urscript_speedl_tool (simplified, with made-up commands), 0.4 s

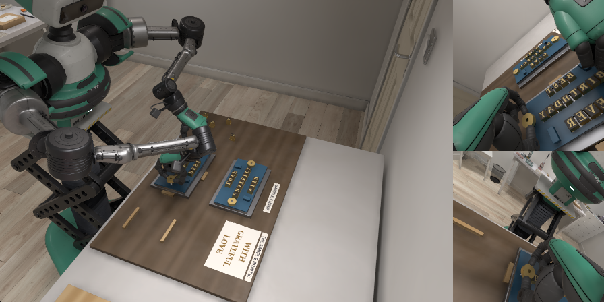R -145 781 805, -3 100 2, -86 -4 50, 11, tips 18 29 107, 18 64 108, 6 45 63, -10 42 56, -22 41 51. L -80 782 974, 4 100 -1, -93 4 36, 11, tips 18 -28 107, 18 -64 108, 6 -45 62, -10 -42 56, -22 -42 51. Base. Camera 832, 2 63 77, 100 -3 0

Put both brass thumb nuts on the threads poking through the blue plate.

right: speedl(in_tool([-0.004, 0.001, 0.021, 0.02, 0.00, 0.00]), a=5)
right: rq_move(255)
right: set_thumb([0.000, 0.000, 0.000])
right: set_index([0.000, 0.000, 0.000])
right: set_middle([0.000, 0.000, 0.000])
right: set_ring([0.000, 0.000, 0.000])
right: set_little([0.000, 0.000, 0.000])
left: speedl(in_tool([-0.003, -0.001, 0.021, 0.00, 0.01, 0.00]), a=5)
left: rq_move(255)
left: set_thumb([0.000, 0.000, 0.000])
left: set_index([0.000, 0.000, 0.000])
left: set_middle([0.000, 0.000, 0.000])
left: set_ring([0.000, 0.000, 0.000])
left: set_little([0.000, 0.000, 0.000])
set_base([0.000, 0.000, 0.000])
